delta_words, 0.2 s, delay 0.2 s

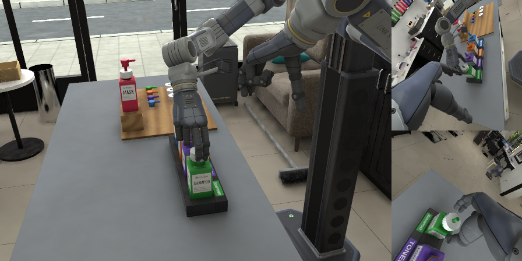R -10 463 789, 1 100 -1, 19 -1 -98, 61, tips 15 9 124, 24 84 125, 7 85 125, -10 40 66, -22 39 58. L 135 276 654, 0 100 0, 70 0 -72, 96, tips 15 12 123, 23 -106 124, 6 -106 125, -10 -40 66, -21 -39 60. Base. Camera 627, -2 46 89, 100 3 0

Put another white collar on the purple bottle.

R left 5 up 39 away 34 ccw 1 open 1t500500500i500500500m500500500r500500500l500500501 L right 0t500500500i499500500m500500500r500500500l501500500 B500500500
